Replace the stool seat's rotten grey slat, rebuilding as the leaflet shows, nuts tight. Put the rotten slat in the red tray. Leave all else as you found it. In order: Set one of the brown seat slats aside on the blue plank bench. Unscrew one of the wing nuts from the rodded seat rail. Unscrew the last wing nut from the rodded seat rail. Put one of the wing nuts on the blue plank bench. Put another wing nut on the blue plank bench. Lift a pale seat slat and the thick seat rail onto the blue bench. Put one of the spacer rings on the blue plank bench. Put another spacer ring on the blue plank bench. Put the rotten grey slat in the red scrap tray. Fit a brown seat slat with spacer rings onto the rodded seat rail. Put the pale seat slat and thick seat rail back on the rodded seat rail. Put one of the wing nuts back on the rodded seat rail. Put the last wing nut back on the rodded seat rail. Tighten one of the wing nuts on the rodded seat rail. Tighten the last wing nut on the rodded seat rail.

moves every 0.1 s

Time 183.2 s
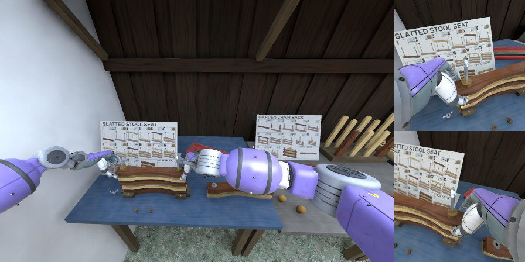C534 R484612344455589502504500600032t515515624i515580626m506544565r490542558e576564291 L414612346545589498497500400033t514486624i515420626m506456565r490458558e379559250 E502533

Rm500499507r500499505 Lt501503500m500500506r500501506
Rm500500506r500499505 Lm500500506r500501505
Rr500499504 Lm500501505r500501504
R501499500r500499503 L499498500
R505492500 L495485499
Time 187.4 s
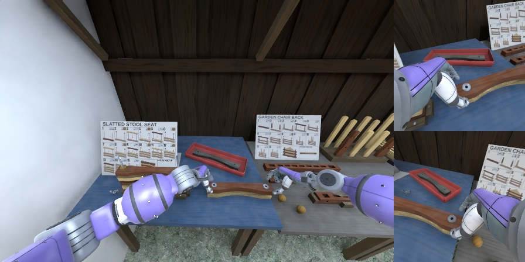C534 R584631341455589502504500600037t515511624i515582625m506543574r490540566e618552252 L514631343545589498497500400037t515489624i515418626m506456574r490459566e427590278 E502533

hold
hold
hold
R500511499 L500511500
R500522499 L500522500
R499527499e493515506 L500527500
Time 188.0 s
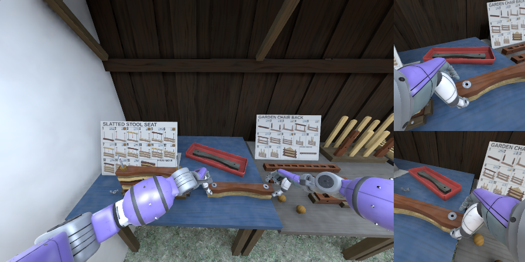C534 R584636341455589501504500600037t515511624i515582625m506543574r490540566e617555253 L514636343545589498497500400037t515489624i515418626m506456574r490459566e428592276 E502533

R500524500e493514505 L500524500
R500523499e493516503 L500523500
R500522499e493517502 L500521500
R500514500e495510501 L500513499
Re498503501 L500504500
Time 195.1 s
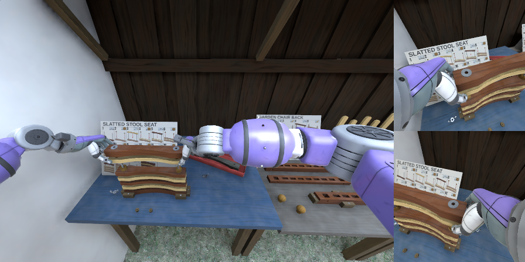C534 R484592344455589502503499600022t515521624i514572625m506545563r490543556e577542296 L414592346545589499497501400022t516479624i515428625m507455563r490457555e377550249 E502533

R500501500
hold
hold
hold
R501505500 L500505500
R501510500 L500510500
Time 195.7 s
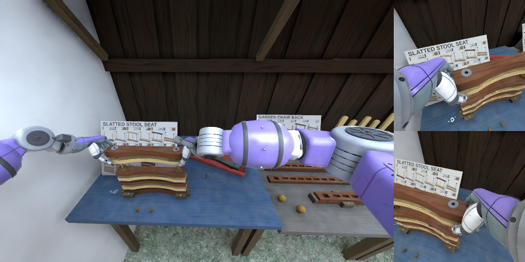C534 R484594344455589502503499600022t515521624i514572625m506545563r490543556e577543296 L414594346545589499496501400022t516479624i515428625m507455563r490457555e377551249 E502533

R501509500 L500509500
R500504500 L499504500
R500502500 L499502500
R500502500 L500502500
R500502500 L500502500
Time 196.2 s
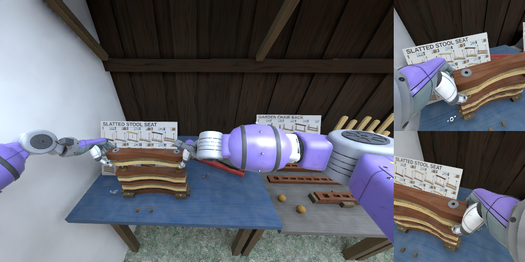C534 R484596344455589502503499600022t515521624i514572625m506545563r490543556e577545296 L414596346545589499497501400022t516479624i515428625m507455563r490457555e377552249 E502533

R500503500e500499501 L500503499
Re500498501
hold
hold
hold
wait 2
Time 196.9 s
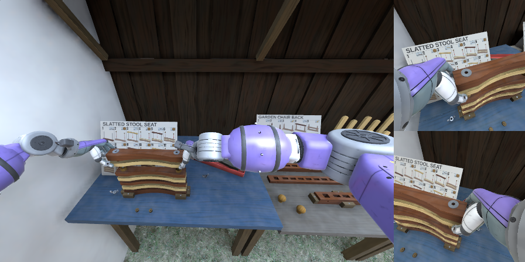C534 R484597344455589502503499600022t515521624i514572625m506545563r490543556e577544296 L414597346545589500497501400022t516479624i515428625m507455563r490457555e377552249 E502533

R501503500 L500503501
R501506500t501520495i503480495 L500506501
R501505500 L500505500
R500503500 L500503500
R500502500 L500502500
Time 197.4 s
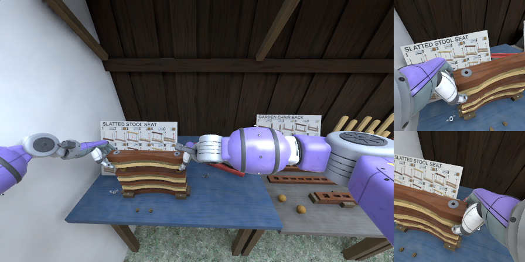C534 R484599344455589502503499600022t515521624i515572625m506545563r490543556e577546296 L414599346545589500497501400022t516479624i515428625m507455563r490457555e377553249 E502533

R500502500 L500502500
R500502500 L499502500
R501503500 L500503500
hold
hold
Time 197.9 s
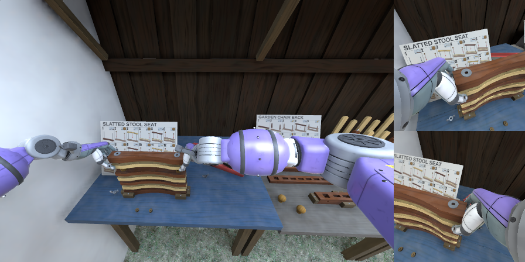C534 R484600344455589502503499600022t515521624i515572625m506545563r490543556e577547296 L414600346545589499496501400022t516479624i515428625m507455563r490457555e377553249 E502533

hold
R500503500 L499503500
R500507500 L499507500
R500510500 L500509500
R500509500 L500508500
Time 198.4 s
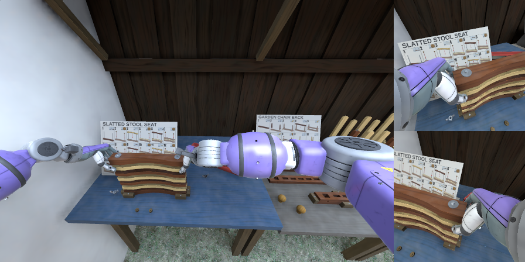C534 R484603344455589502503499600022t515521624i515572625m506545563r490543556e576548296 L414603346546589499497501400022t516479624i515428625m507455563r490457555e378554249 E502533

L500505499
hold
R501500500
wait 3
R500500500t501510498i502490498 L500500501t501489498i501511498
Rt499500500i500499500 Lt499500500i500501500
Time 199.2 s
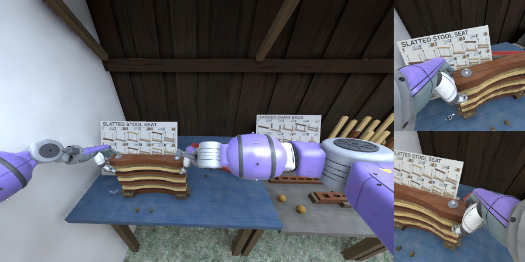C534 R484604344455589502503499600023t515520624i515572625m506545563r490543556e576549296 L414604346545589500497501400023t516479624i515428625m507455563r490457555e378555249 E502533

Rt500499500i500501500 Lt500501500i500499500
Rt500499500i500502500 Lt500501500i500498500
Rt500499500i500502500 Lt500501500i500498500
Rt500498500i500502500 Lt500502500i500498500
Rt500494500i500505500m500499504r500498504 Lt500505500i500495500m500501504r500501504
Rt500496500i500504500m500499506r500497506 Li500496500m500501507r500501505
Rm500500506r500497507 Lt500503500m500502507r500501506
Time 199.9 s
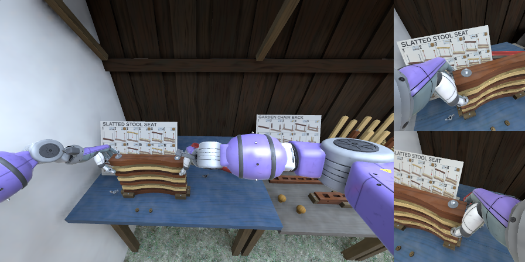C534 R484604344455589502503499600032t515514624i515579625m506544567r490541560e576549296 L414604346545589500497501400032t515486624i515421625m507457568r490458559e378555249 E502533

Rm500500506r500499505 Lm500500506r500501506
R505494501m500500505r500500504 L496495499m500500504r500501505
R514484504501499499500m500499504e512485498 L490487499m500499503r500501504
R524487510502497495500r500500502e514481497 L485489499500498503500
R530506519503495489500m500500501e509487498 L485503498500495508500
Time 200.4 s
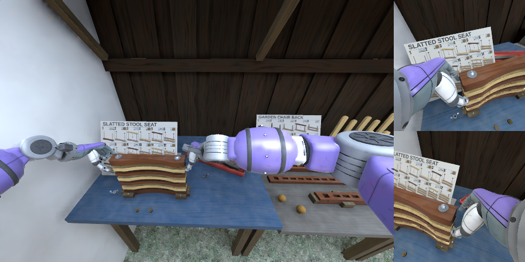C534 R491601347460591503500497600032t515514624i515579625m506543574r490540566e580544295 L409601346542591501499501400033t515486624i515421625m507456574r490460566e377553248 E502533

R534521526503493485500 L486518497500493512500
R534528528504492483500 L486529497501492513500
R535529529504492483500 L486533497501491513500
R535531529504493484500 L486535496501492513500
R531532526504493485500e491504503 L486535496501492514500
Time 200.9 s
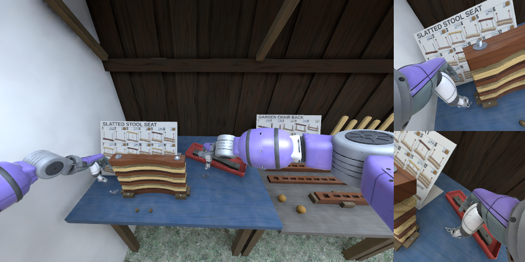C534 R511616362487599506485493599032t515514624i515579625m506543574r490540566e580544295 L401617344520598506513504401033t515486624i515421625m507456574r490460566e376553246 E502533

R524533521504494487500e488507504 L486536496501491514500
R514532515503496491500 L487535497501492513500
R505533508 L489533497500493512500
R498532504 L492529498500494510500
R495530501 L495525499
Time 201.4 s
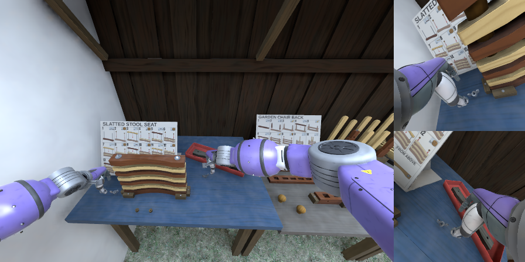C534 R515633368498600508479492597032t515514624i515579625m506543574r490540566e573551296 L394634343499600508524508403033t515486624i515421625m507456574r490460566e380563247 E502533

R494523500 L497519499
R497511500 L498510499
hold
hold
R501500500500500499500
hold
